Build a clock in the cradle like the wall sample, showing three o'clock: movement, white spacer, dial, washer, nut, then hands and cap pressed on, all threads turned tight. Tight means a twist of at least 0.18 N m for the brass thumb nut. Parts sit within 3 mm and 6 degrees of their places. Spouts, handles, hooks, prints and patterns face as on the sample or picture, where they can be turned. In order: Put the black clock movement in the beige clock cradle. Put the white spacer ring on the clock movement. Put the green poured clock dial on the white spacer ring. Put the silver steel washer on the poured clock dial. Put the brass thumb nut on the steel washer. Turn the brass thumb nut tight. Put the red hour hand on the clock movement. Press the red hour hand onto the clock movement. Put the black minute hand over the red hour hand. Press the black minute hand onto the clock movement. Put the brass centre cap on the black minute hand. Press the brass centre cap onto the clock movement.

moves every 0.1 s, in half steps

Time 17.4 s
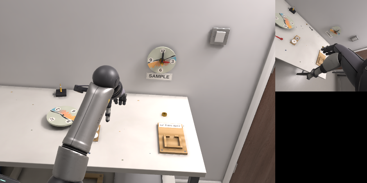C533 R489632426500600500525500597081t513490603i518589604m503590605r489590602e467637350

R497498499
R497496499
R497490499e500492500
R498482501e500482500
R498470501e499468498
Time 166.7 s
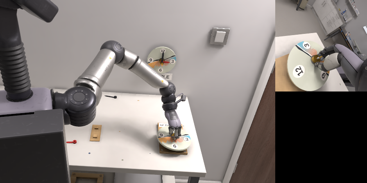C533 R552692467500600500530500405012t512527604i518555605m504547602r492536547e483606481

R503500503i499480492m500490495
Rt513528486m500496498
Rt512526487i498477491m500500501
Ri496476490
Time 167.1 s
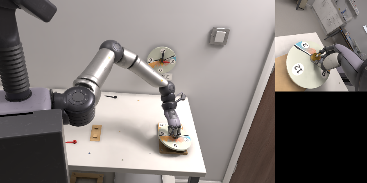C533 R552692467500600500529500404007t515529603i521557606m504539599r492536547e483605481

hold
hold
Rt500528486i493482494
hold
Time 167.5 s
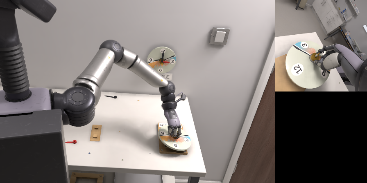C533 R552691467500600501529501404007t515529603i523557606m504539599r492536547e483605481

Rt500522491i494486496
R507502499t504507498i500494499
R506496497t505498501i504499500m500501500
R504492499t505496500i504501499m500502500
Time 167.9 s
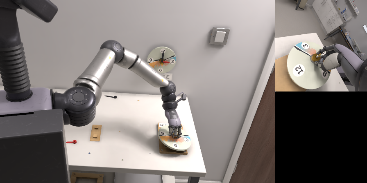C533 R552691467500600500529500404010t513527604i524558606m504540599r492536547e483605481

R504488499t505496500i503502499m500504500
R503486500t505496500i502503499m500505501
R500484500t502488500i499510499m500518504r500499504
Rt499488501i496507500m501519505r500498505
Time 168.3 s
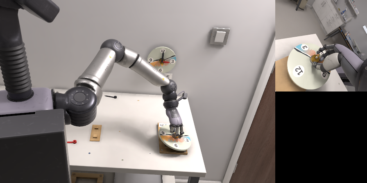C533 R553689467500600500529500404027t517518604i526565605m504551602r492535549e482604481

Rt497492501i495502501m501521505r500498506
R499496499t497498500i496498500m501510502r500499505
Rt498501500m500503501
hold
Ri499500500r500500501
Rt499500500
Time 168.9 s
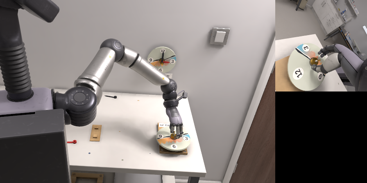C533 R553689467500600500529500404038t513514604i520565605m505564605r492534555e482604481

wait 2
R497504500
R496510499
R496516499
R499518499
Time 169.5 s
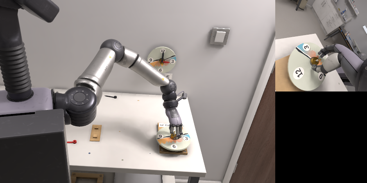C533 R553690467500600500529500404038t513514604i520565605m505564605r492534555e482604481

hold
hold
R499502499
hold
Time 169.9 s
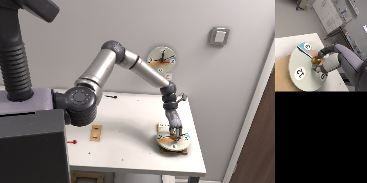C533 R553692467500600500529500404038t513514604i520565605m505564605r492534555e483606481

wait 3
R499498499500498500500t500503500i500499500m500498500
R499498499500494500500t501513498i499494499m500493498r500500499
R499498499500482500500t500503500i500499500m500498500r500501500
R499498499500470500500t501514497i499492499m500493498r500500499
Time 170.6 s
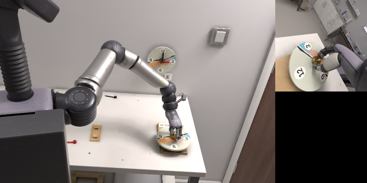C533 R553692467500600500532500405027t513521604i519561605m505560604r492534555e482605481

R499500499500452500500t499496501i500500501m500501501r500500501
R497500500500440500500
R497500497500438500500t499494501
R499500499500446500500
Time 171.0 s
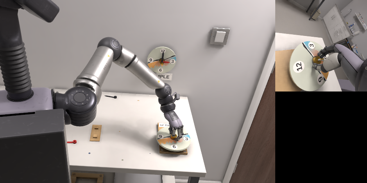C533 R553693467500600500557500418030t513518604i519561606m505561605r492534556e479602481

R497498500500464500500t500499500
hold
hold
hold
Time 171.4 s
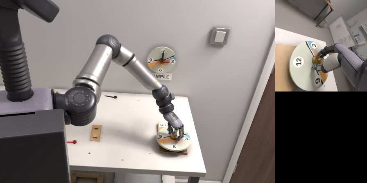C533 R553693467500600500569500428031t512517604i519561606m505561605r492534556e479600481

hold
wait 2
R500500497500488500500t500505500i501494500m500495500
R499500496500476500500
Rt500505500i500494500m500495500
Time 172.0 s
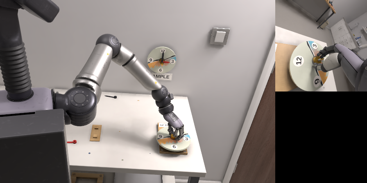C533 R553693467500600500574500433023t513520604i520556606m505557605r492534556e479599480

Rt500499500i500493500m500495500
Rt500499500i500493500m500495500
R497498497500502500500i500499499m500495500
R497498500500506500500t500502500i499499499m500499500
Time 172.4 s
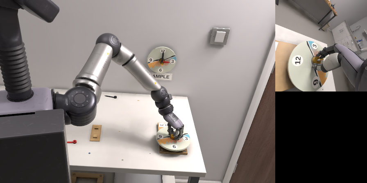C533 R553693467500600500576500435022t513518605i521553606m505552606r492534556e479598480

R497498500500512500500t501515496i498491497m500495497r500500499
R497498500500518500500t502524493i498485496m500490495r500500497
R499498499500524500500t502525492i498485495m500489494
R499498499500534500500t503524492i497485495m499489495
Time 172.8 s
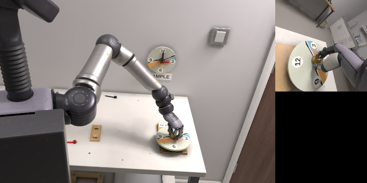C533 R553693467500600500569500428018t511521604i521551606m506551605r492534553e479599480

R499498499501542499500r500500498
R499498499501544499500r500500498
R497498500500538500500t506524492r500500498
Rt508527490i497484494m500488495r500500498
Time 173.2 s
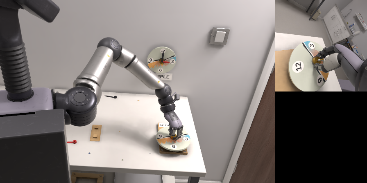C533 R553693467500600500552500415017t508521604i520551606m504552605r492534551e479603481

R496498499500514500500t509530488i497483493m500486494r500500498
Rt511533486i497481492m500485492r500500498
Rr500501498
hold
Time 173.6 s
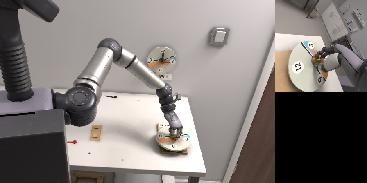C533 R553693467500600500548500413016t509522604i524550606m505551605r492534548e480604482

R499498499500500500500
Rt510530488i493483493m500487494r500501499
Rt510524492i493486495m500490496
Ri493486494
R500498500t510527490i493484493m499488495r499501499
Rt511531487i495482492m499486493
Rt511534485i495480491m499485492
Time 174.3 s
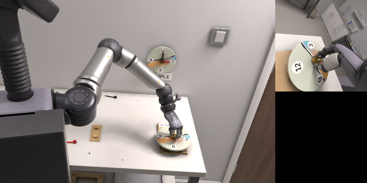C533 R553693467500600500549500413016t510522604i523550606m506551605r491536546e480604482

R499498499500502500500t512534485
R500498500500508500500
R499498501500516500500
R499498501500522500500
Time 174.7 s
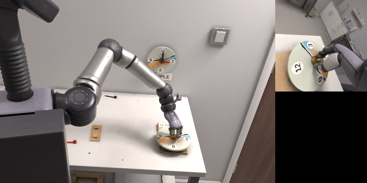C533 R553693467500600500545500411017t510521604i521551606m506551605r491536546e480604482

R499498501500524500500
R499498501500518500500t514534484
hold
hold
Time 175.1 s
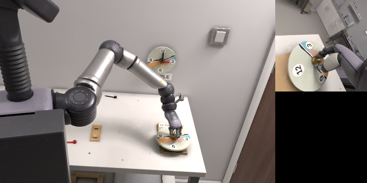C533 R553693467500600499537500407017t508522604i521551606m507552605r491536546e481605482

R499498499
hold
Rt517534484m498484492
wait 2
Rm495483491
hold
Rt517535483
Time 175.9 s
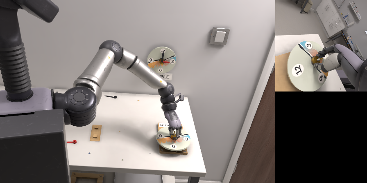C533 R552693467500600499537500407017t510521604i521551606m508551605r491536546e481605482

hold
R500498500501504499500
R500498500501508499500
R501498501500512500500
R501498501500514500500
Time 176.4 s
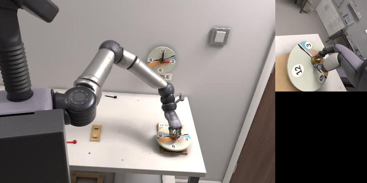C533 R552693467500600500535500406017t510521604i521551606m508551605r491536546e481606482

R500498500500514500500
R500498500501512499500
hold
hold
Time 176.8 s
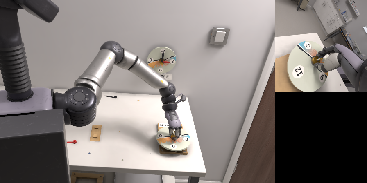C533 R552693467500600500530500405017t509522604i521551606m508552605r491536546e482606482

hold
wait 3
Rt511519495i497489496m497490496
Rt501500500i500499500m500499500
Rt500498500i500502500m501501500
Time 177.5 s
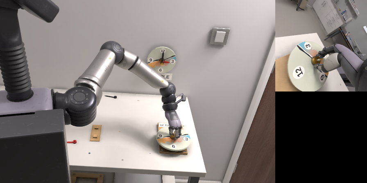C533 R553693467500600500530500404019t507520604i521551606m508553606r491536546e482606482

Rt502498500i500503500m501503500
Rt502497500i500504500m501503500
Rt503494499i500510499m500507499r500499502
Rt503496500i499508499m498507499r500499504
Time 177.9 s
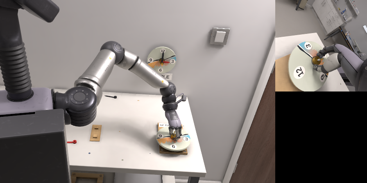C533 R553693467500600500529500404031t510515604i521559606m509558605r491536547e482606482

Rt503500500i499505499m497504500r500499504
Rt502503501i499501500r501499505
Rr501499504
Rt501502500i500499500r500499504
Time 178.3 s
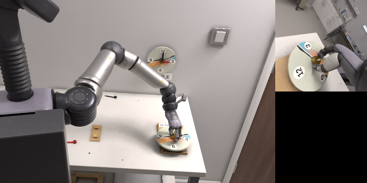C533 R553693467500600500529500404031t512517605i520561605m506561605r492534553e482606482

Ri500499500
hold
Rr500500501
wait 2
R497498500t500504500i500495500m500495500
R497498503500498500500
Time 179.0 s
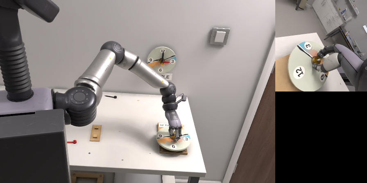C533 R553693467500600500529500404027t512519604i520558605m506558605r491534555e482606482

Rt500504500i500495500m500495500
R497498500500496500500t500499500i500495500m500495500
R499498499500496500500i500494500m500495500
R499498499500494500500t500504499i499498499m499499499
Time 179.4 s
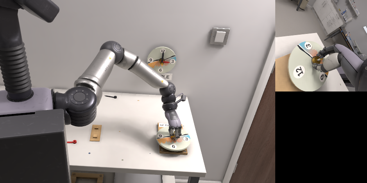C533 R553693467500600500530500405022t512519604i521553606m506554606r491534555e482606482

R497500500500492500500t501510498i499498499m499498498r500500498
R497500500500490500500t501515497i499498499m499497498
R497498500500486500500t501512497i499496498r500500497
R499498499500482500500i499494498m500495498
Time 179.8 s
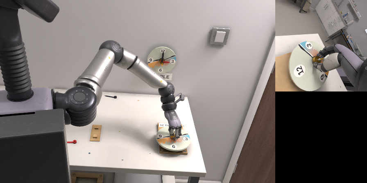C533 R552693467500600500536500407020t513522604i520555605m505555605r491534553e481606482

R499498499500476500500r500500498
R499498499500472500500t500510498r500500498
R499498499500472500500r500500498
R499498499500476500500
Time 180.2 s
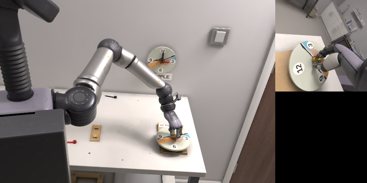C533 R552693467500600500549500413020t514522604i520554605m505554605r491534550e480604482

R499498499500482500500r500501498
hold
Rt497511497r500501498
hold
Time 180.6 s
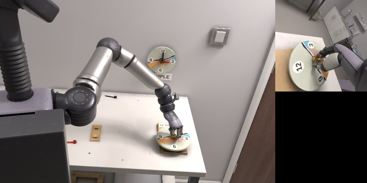C533 R553693467500600500554500416019t515522604i520554605m505554605r491535548e479603482

hold
Rt498505499i500497500m500498500
Rt501500500i500499500m500499500r500500501
Rt500498500i500501500m500501500
Rt500497500i500503500m500503500
Rt499497500i500504500m500504500
hold
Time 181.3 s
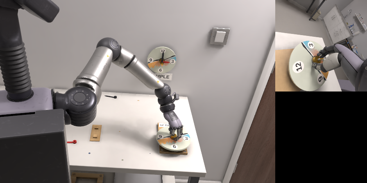C533 R553693467500600500554500416027t515518604i520558605m505557605r491535549e479603482

Rt499499500i500503500m500503500r500499502
Rt499500500r500499504
Rt498500500m500502500r500499504
Rr500499504
